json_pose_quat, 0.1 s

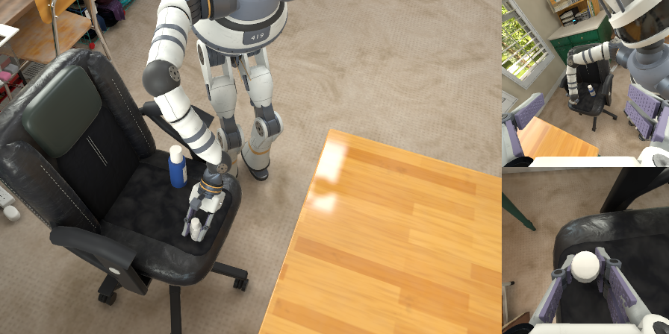R 502 -380 571, 30 -47 -83, -81 -59 4, 31. L 307 118 1187, -15 -87 -46, -87 33 -35, 120. Camera 1081 -514 1687, -52 27 -81, 42 91 4
{"right": {"position": [0.502, -0.380, 0.571], "rotation": [0.149, 0.855, -0.429, 0.249], "gripper": 0.031}, "left": {"position": [0.307, 0.118, 1.187], "rotation": [0.321, 0.407, -0.751, 0.408], "gripper": 0.120}}

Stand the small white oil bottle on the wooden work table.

{"right": {"position": [0.502, -0.380, 0.580], "gripper": 0.000}, "left": {"position": [0.307, 0.117, 1.187]}}
